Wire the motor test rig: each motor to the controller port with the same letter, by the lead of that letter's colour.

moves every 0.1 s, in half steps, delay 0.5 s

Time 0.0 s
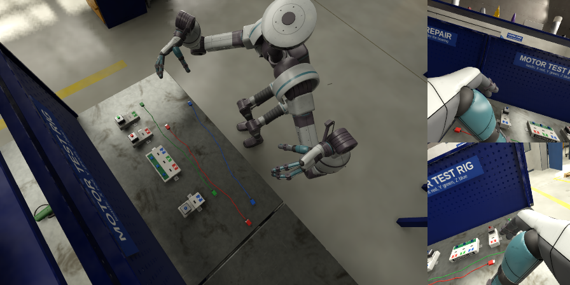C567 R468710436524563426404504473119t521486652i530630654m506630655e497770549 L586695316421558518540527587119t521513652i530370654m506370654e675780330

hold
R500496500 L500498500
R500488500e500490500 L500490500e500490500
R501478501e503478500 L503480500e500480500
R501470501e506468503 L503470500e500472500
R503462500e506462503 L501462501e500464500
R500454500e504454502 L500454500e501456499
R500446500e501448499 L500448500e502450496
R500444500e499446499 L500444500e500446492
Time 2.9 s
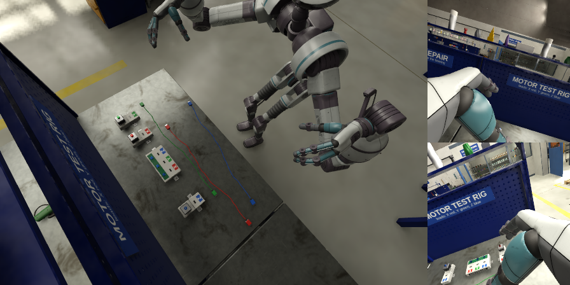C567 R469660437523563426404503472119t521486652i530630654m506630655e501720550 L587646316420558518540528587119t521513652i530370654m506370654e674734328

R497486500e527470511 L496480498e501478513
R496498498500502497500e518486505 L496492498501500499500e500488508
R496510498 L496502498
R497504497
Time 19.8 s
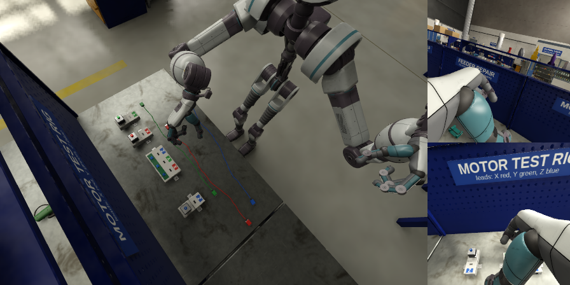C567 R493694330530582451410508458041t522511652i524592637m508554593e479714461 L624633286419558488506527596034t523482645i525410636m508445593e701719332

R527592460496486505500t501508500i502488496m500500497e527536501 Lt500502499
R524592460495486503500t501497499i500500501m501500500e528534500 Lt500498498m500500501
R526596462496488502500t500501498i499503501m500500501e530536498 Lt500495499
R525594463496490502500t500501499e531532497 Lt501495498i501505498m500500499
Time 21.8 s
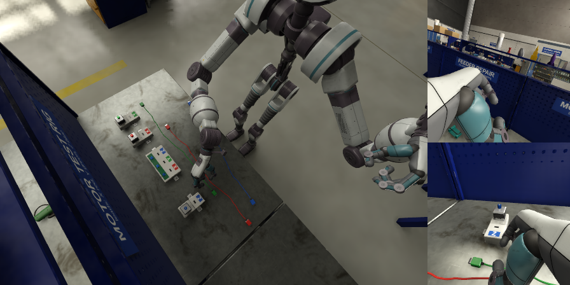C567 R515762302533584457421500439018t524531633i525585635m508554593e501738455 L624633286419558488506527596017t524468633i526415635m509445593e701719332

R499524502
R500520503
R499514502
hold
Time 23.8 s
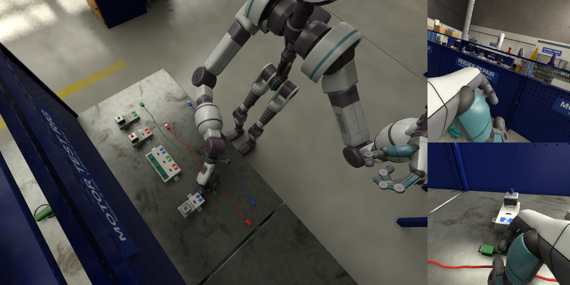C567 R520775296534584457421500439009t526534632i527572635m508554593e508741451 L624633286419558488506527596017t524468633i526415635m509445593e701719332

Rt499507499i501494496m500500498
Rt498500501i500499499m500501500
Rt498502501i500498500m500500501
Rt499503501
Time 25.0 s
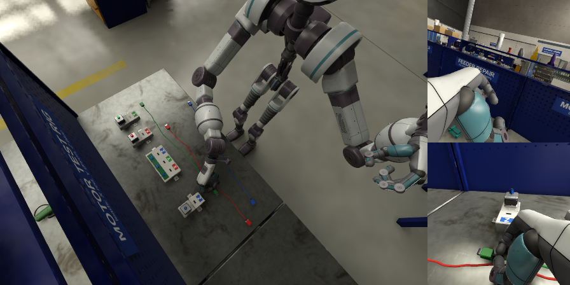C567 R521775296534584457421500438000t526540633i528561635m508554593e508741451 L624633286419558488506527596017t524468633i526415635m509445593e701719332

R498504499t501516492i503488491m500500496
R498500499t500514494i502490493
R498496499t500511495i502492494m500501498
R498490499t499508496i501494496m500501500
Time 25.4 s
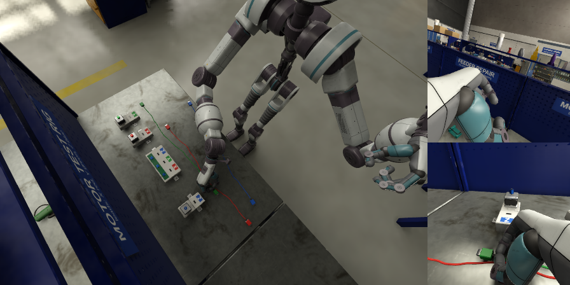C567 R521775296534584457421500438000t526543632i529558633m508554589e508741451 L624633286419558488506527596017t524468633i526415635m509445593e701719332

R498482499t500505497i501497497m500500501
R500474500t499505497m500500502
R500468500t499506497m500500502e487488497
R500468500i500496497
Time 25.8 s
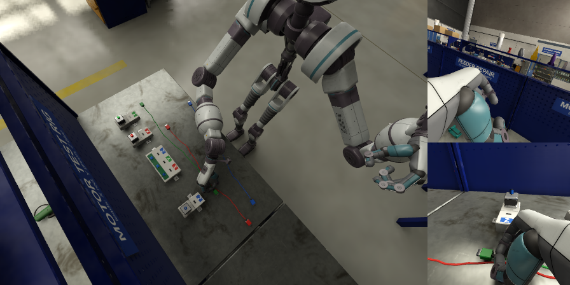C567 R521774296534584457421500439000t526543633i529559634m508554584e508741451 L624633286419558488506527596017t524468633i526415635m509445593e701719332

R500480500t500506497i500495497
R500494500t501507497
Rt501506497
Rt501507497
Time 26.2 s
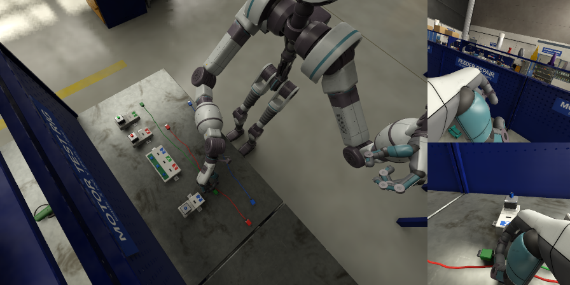C567 R520771296533584457421500439000t525544633i530559633m508554585e507740450 L624633286419558488506527596017t524468633i526415635m509445593e701719332

hold
R500500500t501508496i501494496
R500504500i501493496
R500518500t501509496
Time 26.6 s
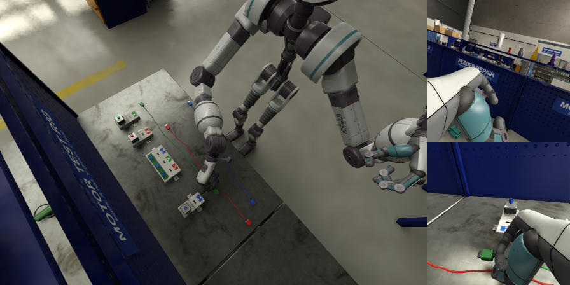C567 R521767296533584457421500439000t524544632i529559633m508555586e505738450 L624633286419558488506527596017t524468633i526415635m509445593e701719332

R500534500i500492495
R500536500t501509496m500500499
R500526500t502510495
R502516501i501494495
R502508501i501495495
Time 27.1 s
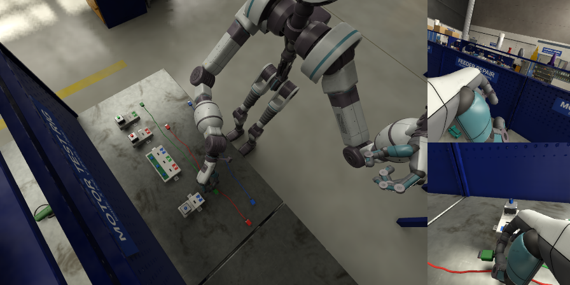C567 R520767296533584457421500439000t524545632i530559633m508555586e505738450 L624633286419558488506527596017t524468633i526415635m509445593e701719332

Rt502504498i500502498m500500502
Rt501493502i498516502m500500503
Rt500486502i497524502
Rt500486502m500500503
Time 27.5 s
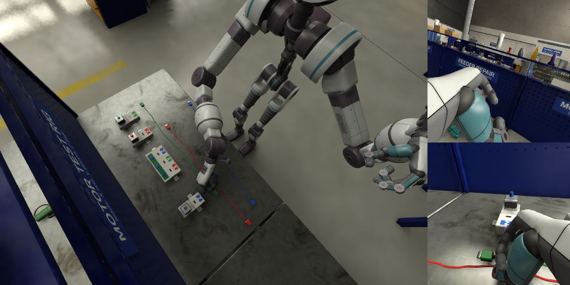C567 R520773296533584457421500438000t524545632i529559633m508555585e507740450 L624633286419558488506527596017t524468633i526415635m509445593e701719332

Ri498511501m500500505
hold
hold
hold
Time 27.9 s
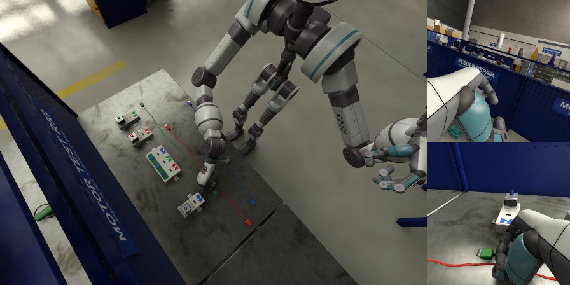C567 R520774296533584457421500439000t524545632i528565633m508555587e508741451 L624633286419558488506527596017t524468633i526415635m509445593e701719332

hold
R499504502
R499508502
R498510499
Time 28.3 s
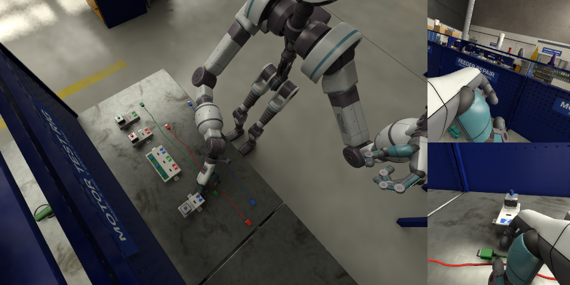C567 R521774296533584457421500439017t524532634i525585635m508554592e508741451 L624633286419558488506527596017t524468633i526415635m509445593e701719332

R498510499
hold
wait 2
R497500497
R497496497503498497500e490490497
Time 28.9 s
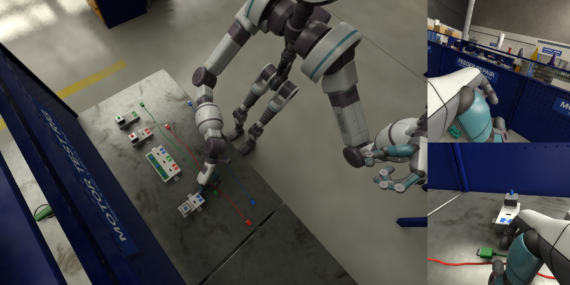C567 R521774296533584457421499439018t524531634i525585635m508555593e508741451 L624633286419558488506527596017t524468633i526415635m509445593e701719332

R498494496500492497500e481484498
R498496496500484497500
R497502497501480498500
R497502497501482498500
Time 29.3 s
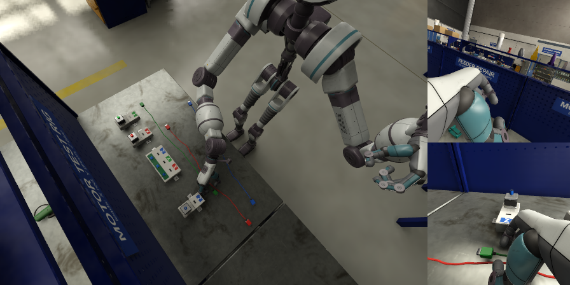C567 R521775296532584457421499439018t524531634i525585635m508555593e508742451 L624633286419558488506527596017t524468633i526415635m509445593e701719332

R498508496501488498500
R500514497i500501499
R500514497t500502500i500499500
Rt500505499i501495500
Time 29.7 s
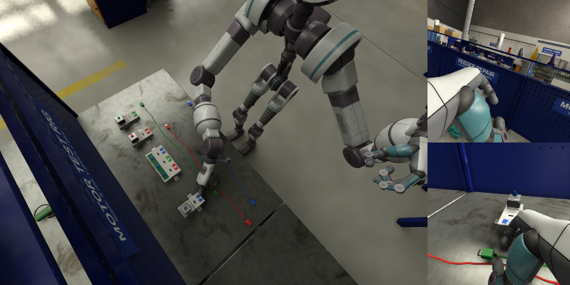C567 R521774296536584459426499433018t524531634i525585635m508555593e505739451 L624633286419558488506527596017t524468633i526415635m509445593e701719332

Rt500505500
Ri500495500
Rt500502500i500495500
Ri500495500
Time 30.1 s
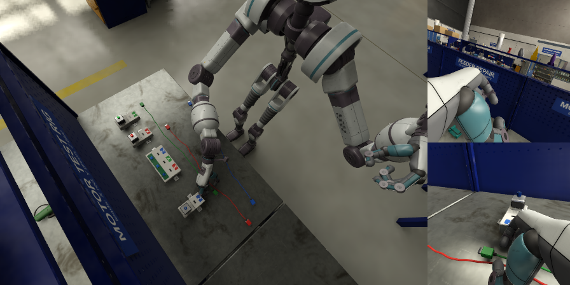C567 R521774296537584461430498428017t524532634i526584635m508555593e503737451 L624633286419558488506528596017t524468633i526415635m509445593e701719332

Rt499502500i500495500
Rt499503500i500495500
R500506500i501495500
Rt499504500i501495500
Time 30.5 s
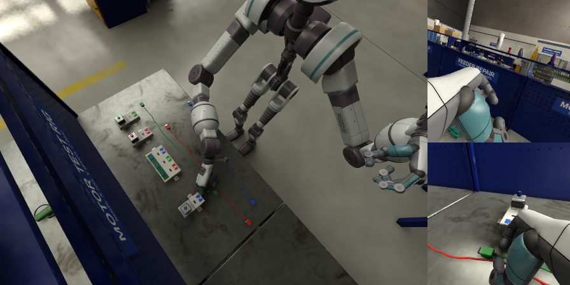C567 R521774296538584461431498428009t525536633i526578635m508555593e503737451 L624633286419558488506527596017t524468633i526415635m509445593e701719332

Rt499504501i501495500
Rt499504501i500495500
Rt499504501i500495500
Rt499504500i499500500
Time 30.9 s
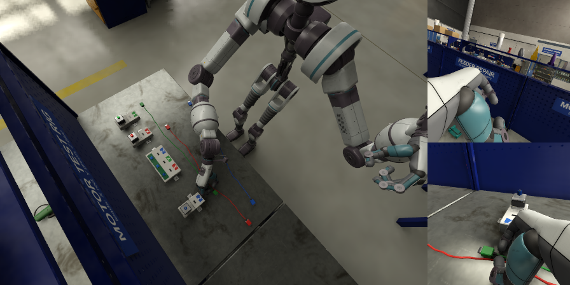C567 R521775296539584462431499428003t525539633i527571635m508555593e503737451 L624633286419558488506527596017t524468633i526415635m509445593e701719332

Rt499502499i500497498
Rt500511495i502489493m500500497
Rt502520489i505480486m500499496
Rt503527483i505475480
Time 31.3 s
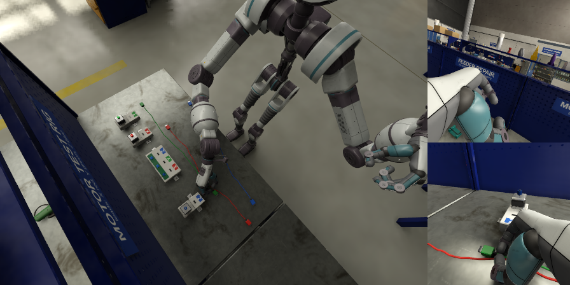C567 R521775296539584462431500428000t525543633i528565636m508555593e503737451 L624633286419558488506527596017t524468633i526415635m509445593e701719332

Rt503526484i503476482m500500496
R500502500t503524486i504478484m500500496
R498500499t503522488i504480486m500500496
R500496500t503520489i504481487m500500496
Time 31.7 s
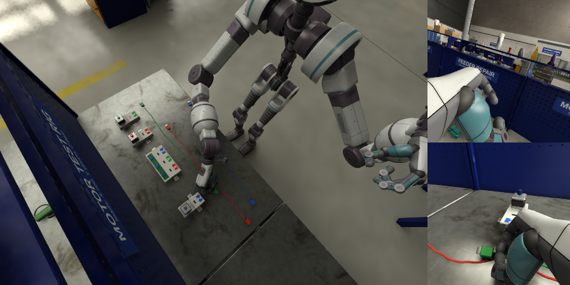C567 R521775296539584462431500428000t525546632i531563634m508555591e503737451 L624633286419558488506527596017t524468633i526415635m509445593e701719332

R500490500t503518490i504483488
R501482498t502516492i503485490m500501498
R501474498t502513493i503488491
R500468500t501511495i502490493m500501499
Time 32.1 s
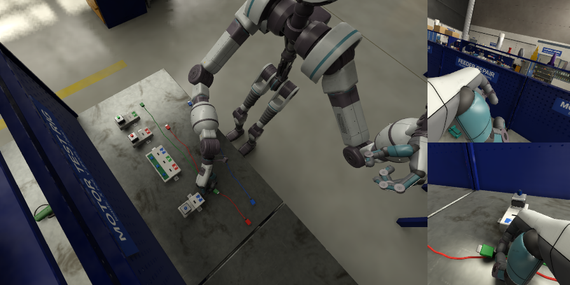C567 R521775296539584462431500428000t524547633i528562635m509554586e503737451 L624633286419558488506527596017t524468633i526415635m509445593e701719332

R500468500t501508496i502492495
R500480500t501507497i501494496m500500501
R500494500m500499502
R500500500t500505498i500495497m500499503
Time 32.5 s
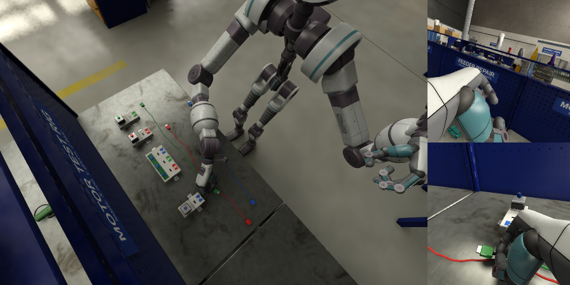C567 R521772296539584462431500428000t524546633i528562636m509555583e502736450 L624633286419558488506527596017t524468633i526415635m509445593e701719332

Ri501494496
Rt501506497m500500502
hold
R500502500t501507497i501493495
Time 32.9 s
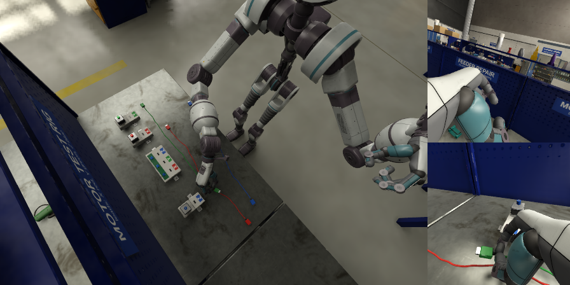C567 R521766296539584462431500428000t524546634i529563636m509555583e501735450 L624633286419558488506527596017t524468633i526415635m509445593e701719332

R500516500i502492495
R500532500t501508496m500500499e503504503
R502536501t501509496i502491494
R500526500m500500498
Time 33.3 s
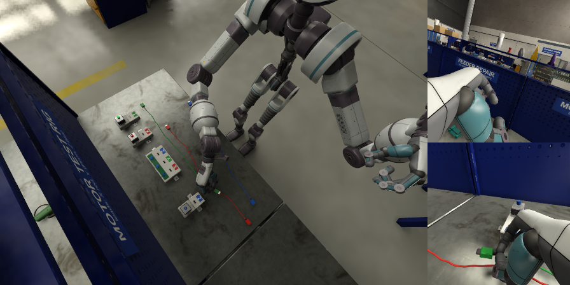C567 R521766296539584462431500428000t524546634i528563636m509554585e501735450 L624633286419558488506527596017t524468633i526415635m509445593e701719332

R500520500t501510495i501490493
R500512500
Rt501505497i501496496m500500501
Rt501495499i499510499m500501504
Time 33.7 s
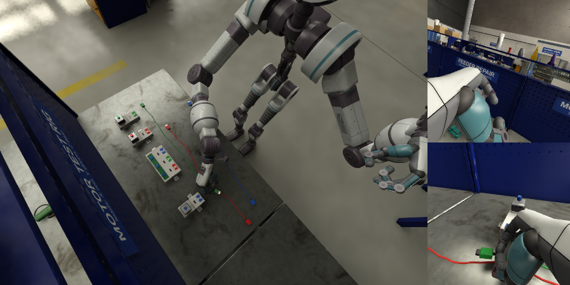C567 R521771296539584462431500428000t524546634i529563636m509554585e502735450 L624633286419558488506527596017t524468633i526415635m509445593e701719332

Rt501487500i498520499m500501505
Rt500484501i497521500m500500507
Rt500489501i498512501m500499506
Rt500496500i499508501
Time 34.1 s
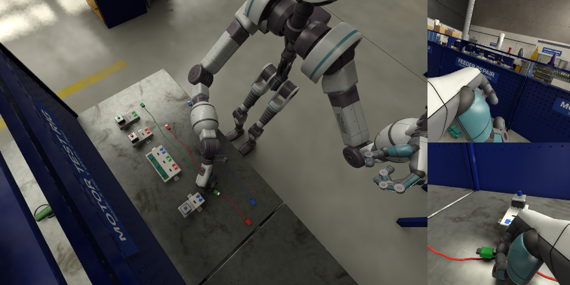C567 R521774296539584462431500428000t524546633i528563636m509554584e503736450 L624633286419558488506527596017t524468633i526415635m509445593e701719332

Ri499504501
Ri499504500
Ri499504500
Ri499504500
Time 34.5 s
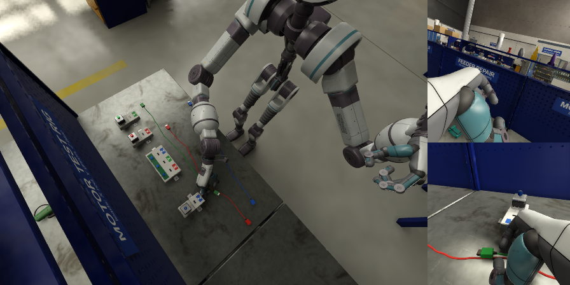C567 R521774296538584462431499428014t524533633i526581635m509555591e503737451 L624633286419558488506527596017t524468633i526415635m509445593e701719332

R496506499
R496510499
R496512499
hold
R494510498
R494510498504500495500
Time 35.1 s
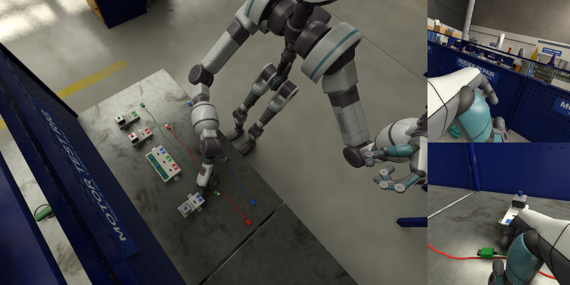C567 R521774296538584462431498428017t524532633i525584635m509554593e503737451 L624633286419558488506527596017t524468633i526415635m509445593e701719332

Ri499502501
R494508498
R494502498
R494496498504498495500
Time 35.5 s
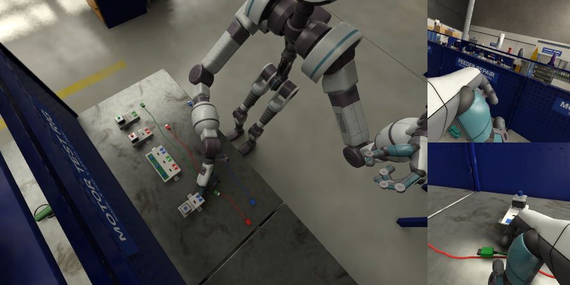C567 R521774296537584461431497428018t524532633i525586635m509554593e503737451 L625633286419558488506527596017t524468633i526415635m509445593e701719332

R493496497504490495500i500501500
R494498495503482497500
R494502495503476497500
R494506495503476497500
R494510495503484497500
R495516496t500501500i500499500
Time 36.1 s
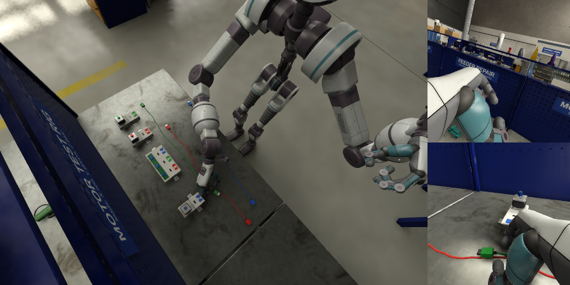C567 R521774296538584462431498428018t524532633i525585636m509554593e503737451 L624633286419558488506527596017t524468633i526415635m509445593e701719332

Rt500505500i501496500
R497516497i501495500
Ri500495500
Rt500502500i500495500
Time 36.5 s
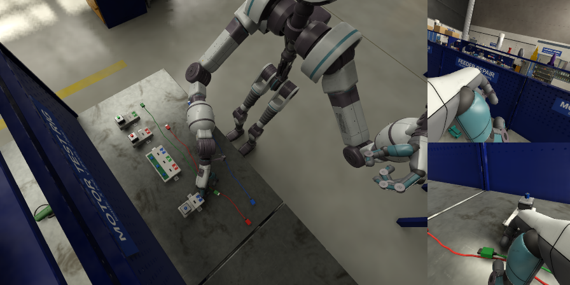C567 R521773295543584468443498418017t524532633i525584635m509554593e498732450 L624633286419558488506528596017t524468633i526415635m509445593e701719332

Ri500495500
Rt500502500i500495500
Rt500503500i500495500
Rt499504500i500495500
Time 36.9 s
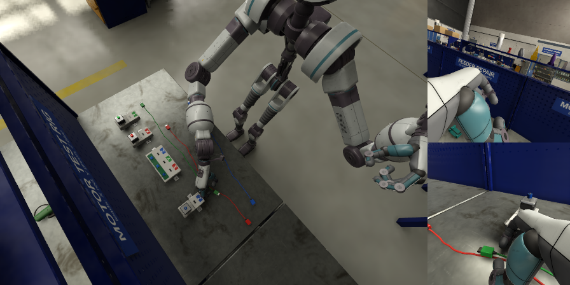C567 R521774295544584468445497417011t524535633i527580635m509554593e498732450 L625633286419558488506527596017t524468633i526415635m509445593e701719332

Rt499504500i500495500
Rt499504500i501495500
Rt499504500
Rt499504500
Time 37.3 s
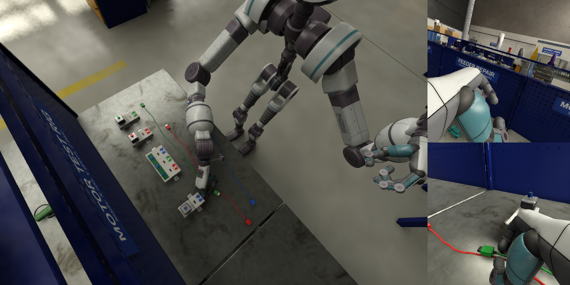C567 R521775295544584469445498416005t525538633i527572635m509554593e498731449 L624633286419558488506527596017t524468633i526415635m509445593e701719332

Rt499504500i500496499
Rt499504500
Rt499505500
Rt500503499i501497498
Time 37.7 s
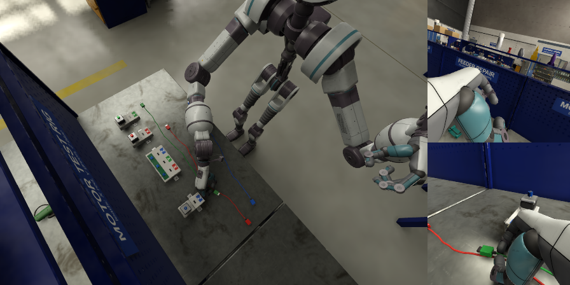C567 R521775295545584470445500416000t525542633i528567635m509554593e498731449 L624633286419558488506527596017t524468633i526415635m509445593e701719332

Rt501514492i503486491m500500497
Rt503524485i505477483m500499496
Rt504528483i506475480m500499496
Ri506475480m500500496
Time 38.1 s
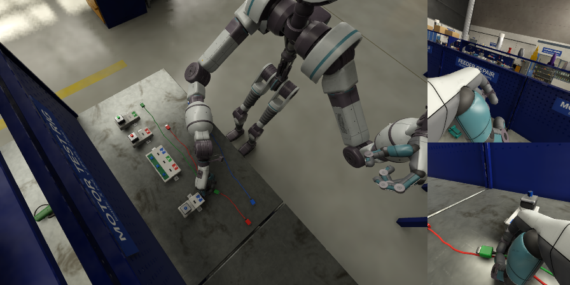C567 R521775295545584470445500416000t525545633i528564636m509554593e498731449 L624633286419558488506527596017t524468633i526415635m509445593e701719332

Rt504528482i506475479m500500496
Rt504526483i506476480m500500496
Rt503525484i505476481m500500496
Rm500500496
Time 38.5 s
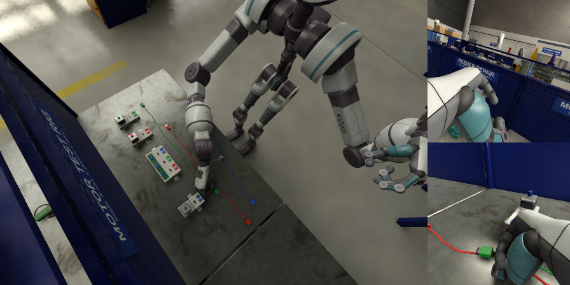C567 R521775295545584470445500416000t525547633i528563635m509553590e498731449 L624633286419558488506527596017t524468633i526415635m509445593e701719332

R498502499t503526484m500500497
R498498499t503526483i505476480m500501497
R498492499i506475480
R500486500m500501498e490490500
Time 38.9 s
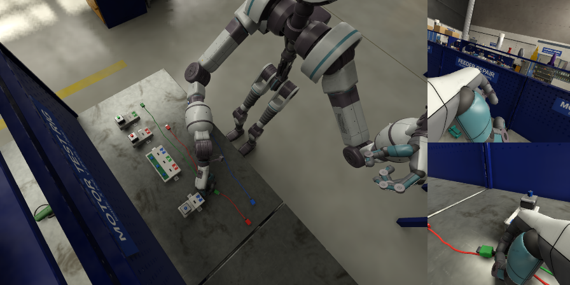C567 R521775295545584470445500416000t525547633i528563635m509553586e498731449 L624633286419558488506527596017t524468633i526415635m509445593e701719332

R500482500t503523486i505478484m500501498
R500476500t502519489i504482487m500501497
R502470501t501515492i503485490
R500468500t501514492i503486490m500501499
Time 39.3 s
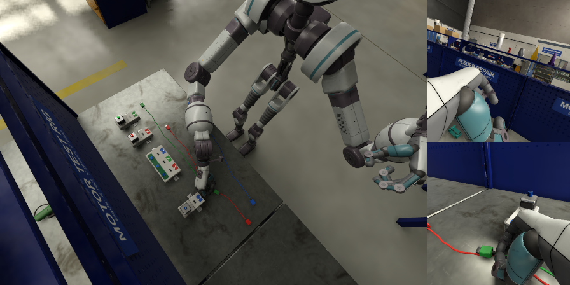C567 R521775295545584470445500416000t525547633i528563635m509554581e498731449 L624633286419558488506527596017t524468633i526415635m509445593e701719332

R501478498
Rt500511494i502488492m500500501
Rt500510495i502489493m500499503
R500500500500498500500
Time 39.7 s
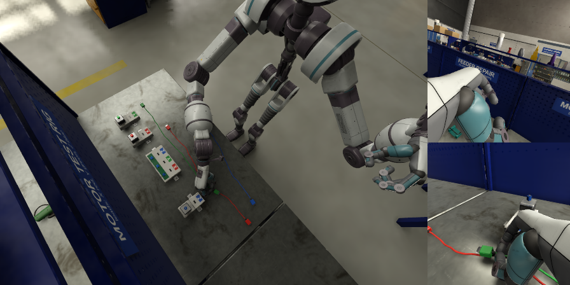C567 R521771295545584470445500417000t525547634i528563636m509555578e496729449 L624633286419558488506527596017t524468633i526415635m509445593e701719332

Rt500508496i501492495m500499503
Rm500500503
Rt500509495i502491494
Ri502490494
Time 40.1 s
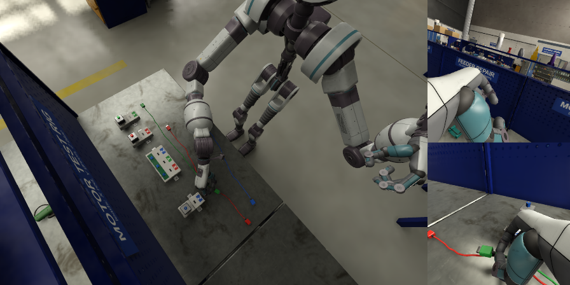C567 R521766295545584470445500417000t525547634i528563636m509556577e495728448 L624633286419558488506527596017t524468633i526415635m509445593e701719332

R500494500t500510495i502490493
R500454500499496507500t500511495i502489493
R500412500499492514500t500508496i500491495e469458491
R489400507497486523500i500492495e459442493
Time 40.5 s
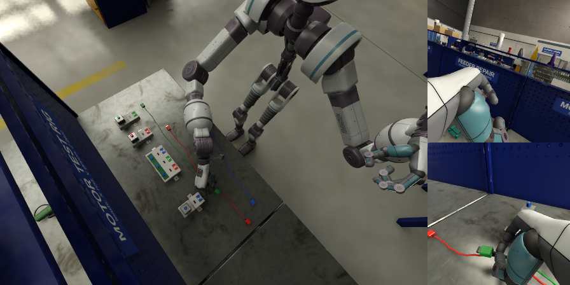C567 R521766295545584471446500416000t525547634i528563636m509555581e495728448 L624633286419558488506527596017t524468633i526415635m509445593e701719332

R481422518499482530500m500500501e458444505
R467444525498482532500t500505497i501494496m500499502e457452515
R463462530498480532500t499504498i499495497m500499503
R458478533499480533500t499505498m500499503
